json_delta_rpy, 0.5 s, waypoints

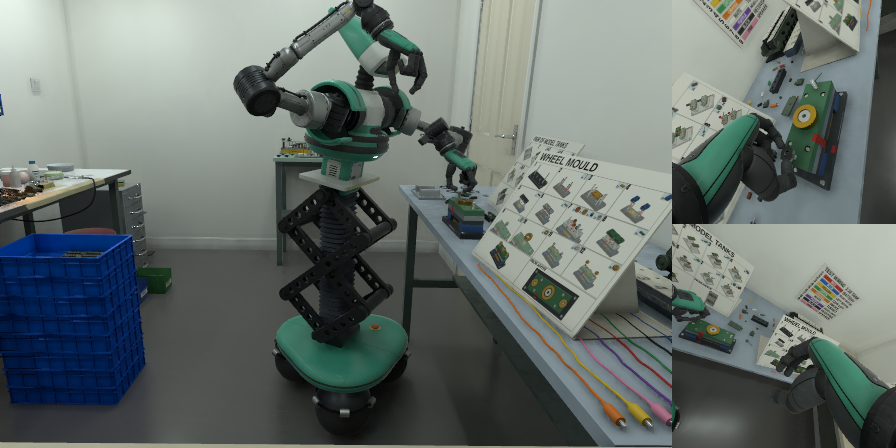R 334 -344 1202, 1 0 -100, 97 26 1, 24, tips 15 27 125, 23 66 126, 6 67 125, -10 40 66, -21 39 59. L 418 -18 899, 4 3 -100, -97 26 -3, 9, tips 18 -29 107, 18 -62 108, 6 -45 65, -10 -42 57, -22 -41 52. Base. Camera 743 -1418 1164, -47 84 -26, 87 49 2

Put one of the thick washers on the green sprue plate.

{"right": {"position": {"x": 0.1, "y": 0.2, "z": -0.2}, "thumb": {"thumb_x": 0.1, "thumb_y": -0.3, "thumb_z": 0.0}, "index": {"index_x": 0.0, "index_y": 0.1, "index_z": 0.0}, "middle": {"middle_x": 0.0, "middle_y": -0.8, "middle_z": 0.1}, "ring": {"ring_x": 0.0, "ring_y": 0.0, "ring_z": -0.2}, "little": {"little_x": 0.0, "little_y": -0.5, "little_z": -0.1}}, "left": {"position": {"x": 0.3, "y": -0.1, "z": -10.2}, "grip": 0.05, "thumb": {"thumb_x": 0.6, "thumb_y": -1.9, "thumb_z": -1.6}, "index": {"index_x": 0.7, "index_y": 3.8, "index_z": -1.8}, "middle": {"middle_x": 0.0, "middle_y": -0.1, "middle_z": 0.0}, "ring": {"ring_x": 0.3, "ring_y": 0.1, "ring_z": 0.0}, "little": {"little_x": 0.4, "little_y": 0.1, "little_z": 0.5}}, "base": {"forward": 0.1, "left": 0.0, "turn_left": 0.0}}
